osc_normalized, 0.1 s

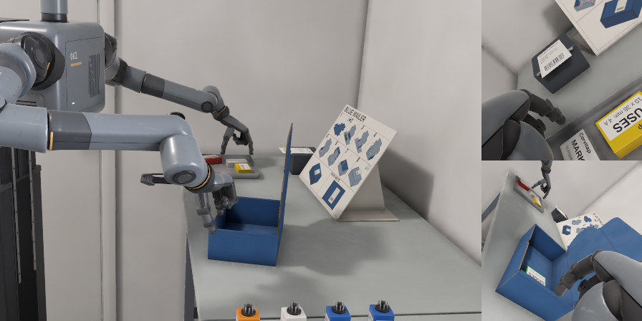R 529 -234 148, 21 22 -95, 17 95 26, 32, tips 16 13 123, 26 79 125, 6 44 75, -13 40 67. L 408 665 61, 0 1 -100, -92 -38 -1, 60, tips 17 5 124, 28 -98 125, 6 -44 75, -13 -40 67. Base. Camera 757 -1373 600, -16 95 -27, 98 18 5

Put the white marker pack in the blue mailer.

[0.000, 0.000, 0.000, 0.000, 0.000, 0.000, 0.34, 0.000, 0.000, 0.000, 0.000, 0.000, 0.000, 0.000, 0.000, 0.000, 0.000, 0.000, 0.000, -0.002, 0.000, -0.066, 0.000, 0.000, 0.000, -0.24, 0.000, 0.000, 0.000, 0.000, 0.000, 0.000, 0.000, 0.000, 0.000, 0.000, 0.000, 0.000, 0.000, 0.000, 0.000]
